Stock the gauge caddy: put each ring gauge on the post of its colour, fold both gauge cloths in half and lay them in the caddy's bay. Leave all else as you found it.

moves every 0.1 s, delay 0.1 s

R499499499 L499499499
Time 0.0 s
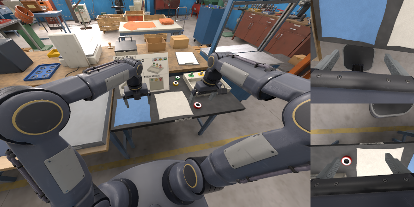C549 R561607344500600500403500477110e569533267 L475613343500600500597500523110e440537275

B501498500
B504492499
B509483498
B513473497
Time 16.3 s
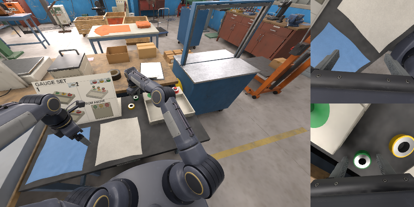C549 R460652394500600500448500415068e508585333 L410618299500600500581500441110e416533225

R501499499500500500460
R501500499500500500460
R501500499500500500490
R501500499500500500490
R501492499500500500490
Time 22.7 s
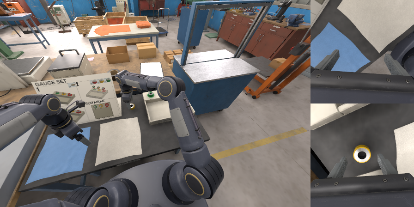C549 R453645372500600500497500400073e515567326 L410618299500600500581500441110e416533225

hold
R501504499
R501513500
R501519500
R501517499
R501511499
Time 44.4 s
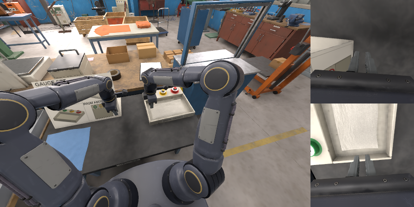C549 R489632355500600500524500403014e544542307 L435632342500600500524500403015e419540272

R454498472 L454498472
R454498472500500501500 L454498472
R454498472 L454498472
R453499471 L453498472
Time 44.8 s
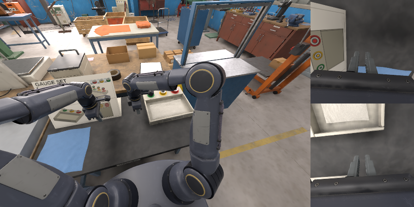C549 R469632343500600500523500403014e532543307 L415632330500600500523500403015e413537260

R453499471 L454498472
R455498472 L455499472
R455498472 L455498472
R454498471 L454498472500500500500
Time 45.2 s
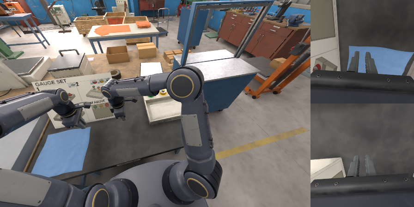C549 R449631331500600500523500403014e519545306 L395631319500600500523500403015e410536251

R453498471 L453498472
R455498472500501500500 L455498473
R456499472 L456498473
R455499472 L456498472
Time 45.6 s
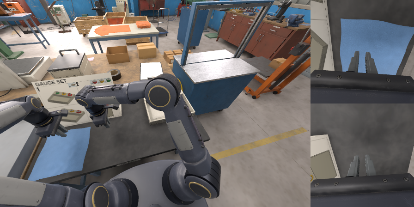C549 R429631320501600500523500403014e503551303 L375631307500600500523500403015e408536246

R455498472500500501500 L455498472
R454499471 L453498471
R456502473 L456502473500501501500
R458508474 L458508474
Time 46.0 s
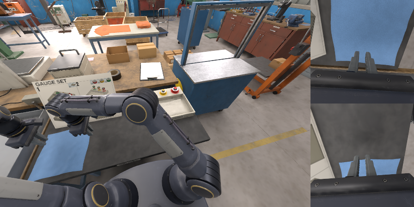C549 R410630308500600500522500402014e486560296 L356631296500600500523500403015e406537246

R467515479 L468514480
R481519488 L482518488500500500500
R493516495 L493515494
R499507499 L499507498
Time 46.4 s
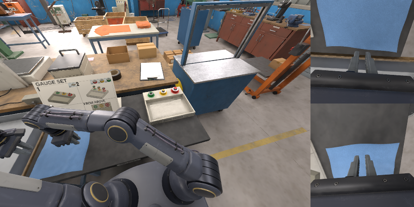C549 R396636300501600500522500403014e473573289 L342636288500600500522500402015e400541249

hold
hold
hold
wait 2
R503499500 L502498500
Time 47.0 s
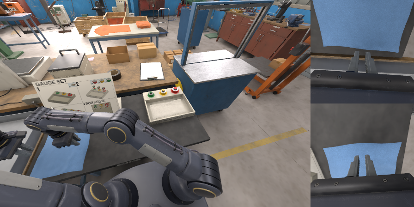C549 R395638300500600500522500402014e473574289 L341638287500600500522500402015e399542249

L503498500
hold
R502499499
hold
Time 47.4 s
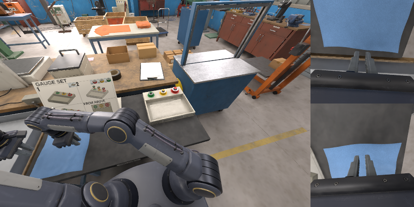C549 R395638300500600500522500402014e473573289 L341638287500600500522500402015e399542249

R501500499500500500533 L501500500500500500533
R502507500 L502507500
R504516500500501500500 L502516501
R505522501 L502523502
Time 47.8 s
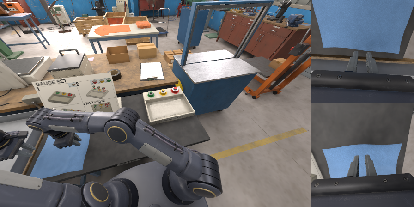C549 R396641300500600500522500402021e473573289 L342640288500600500522500402027e399542250

R504524501 L502525502500501500500
R503521500 L502521501
R502516499 L502516500
R502511499 L502510499
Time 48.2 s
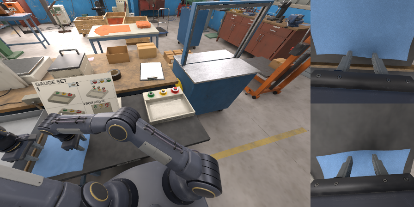C549 R397650300500600500521500402047e473574291 L342650288500600500521500402048e395545253

R502507499 L501506499
R501504500 L501504500
R501503500 L501503500
R501503499 L501502499
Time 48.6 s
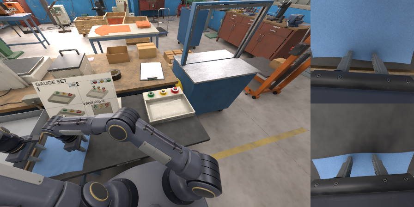C549 R397653300500600500521500402047e473576291 L342654288500600500521500402048e394546254

R501502499 L501503499
hold
hold
R501503499500501500490 L501503499500500500490
R501504499500501500490 L501503499499500500490
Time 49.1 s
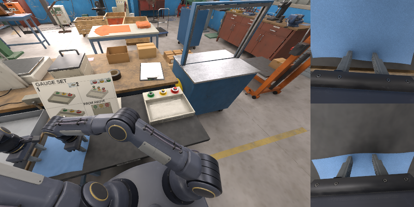C549 R397654300500600500521500402047e472576291 L342654289500600500521500402048e393547254

R501504499500500500490 L501503499499500500490
L501503499500500500500
R501504499500500500490 L501503498500500500490
R501504499500500500490 L501503499500500500490
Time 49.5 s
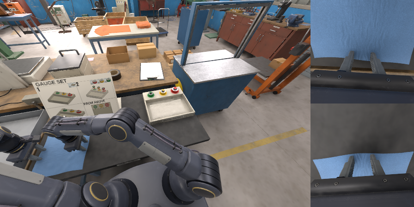C549 R396654300500600500521500402038e472576292 L342654289500600500521500402039e393547254

R501504499500500500490 L501503499499500500490
L501503500500500500490
hold
R502504499500500500490 L502503498500500500497
